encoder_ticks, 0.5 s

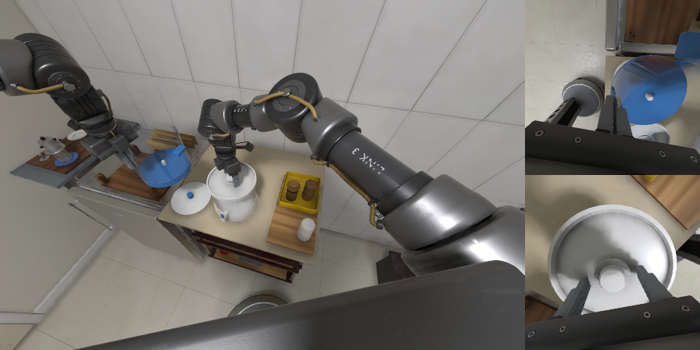R joints 96 -16 -126 54 -62 27 -129, 590 34 185, -1 0 -100, -92 -40 0, 76. L joints 118 33 -126 89 -71 24 16, 576 326 326, 0 0 -100, 81 -59 0, 2. Torso joints 915. Base. Head -10 50. Camera 127 -12 731, 63 -11 -77, -17 -99 0
3145,1870,620,2660,1344,2350,577,76,3392,2423,614,3062,1246,2317,2235,2,915,0,0,2048,1938,2616

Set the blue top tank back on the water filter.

3219,1971,696,2857,1312,2298,639,76,3387,2403,646,3101,1246,2302,2300,0,915,0,0,2048,1938,2616
